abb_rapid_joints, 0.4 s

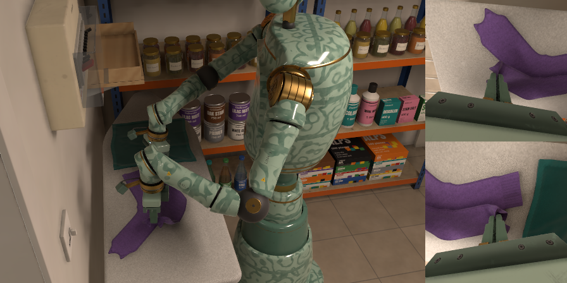R joints 58 -9 -72 64 74 -100 63, 462 114 934, 15 12 -98, 56 -83 -1, 3. L joints 20 41 -9 104 99 -140 77, 414 383 965, 3 1 -100, 10 -99 0, 4. Torso joints 430. Base. Camera 203 1281 1893, 4 -81 -58, -100 -5 1
T_ROB_R: MoveAbsJ [58.0,-8.9,-72.2,64.4,74.1,-100.3,63.5], vmax, fine, tool0;
T_ROB_R: g_MoveTo 2.8;
T_ROB_L: MoveAbsJ [20.0,41.2,-9.2,104.3,98.8,-140.3,77.1], vmax, fine, tool0;
T_ROB_L: g_MoveTo 3.5;
Set_torso [429.7];
Set_base [0.0,0.0,0.0];

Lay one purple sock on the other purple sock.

T_ROB_R: MoveAbsJ [60.2,-14.4,-71.6,45.9,66.8,-82.1,45.7], vmax, fine, tool0;
T_ROB_R: g_MoveTo 3.3;
T_ROB_L: MoveAbsJ [29.9,41.8,-15.6,94.4,100.9,-140.0,81.7], vmax, fine, tool0;
T_ROB_L: g_MoveTo 3.7;
Set_base [0.1,-0.1,0.0];
